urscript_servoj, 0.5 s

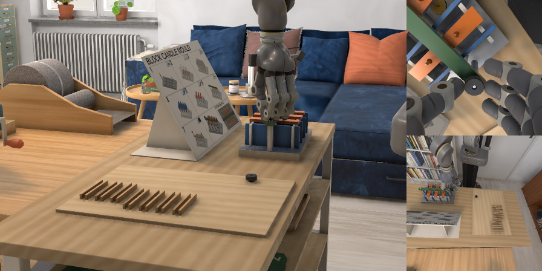R joints 17 17 6 120 -16 50 -165, 501 -87 906, 0 0 -100, -80 61 0, 25, tips 0 -25 176, 30 20 178, 0 23 178, -30 23 178. Torso joints 697. Camera -26 1428 1264, 41 -87 -26, -90 -43 -1
servoj([0.2907, 0.2960, 0.1053, 2.0891, -0.2717, 0.8810, -2.8831])
rq_move(213)
set_thumb([0.000, -0.025, 0.176])
set_index([0.030, 0.020, 0.178])
set_middle([0.000, 0.023, 0.178])
set_ring([-0.030, 0.023, 0.178])
set_torso([0.697])

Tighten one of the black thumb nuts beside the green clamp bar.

servoj([0.2819, 0.2945, 0.0959, 2.0899, -0.2679, 0.8807, -2.8332])
rq_move(245)
set_thumb([0.000, 0.000, 0.166])
set_index([0.030, 0.006, 0.173])
set_middle([0.000, 0.008, 0.173])
set_ring([-0.030, 0.010, 0.174])
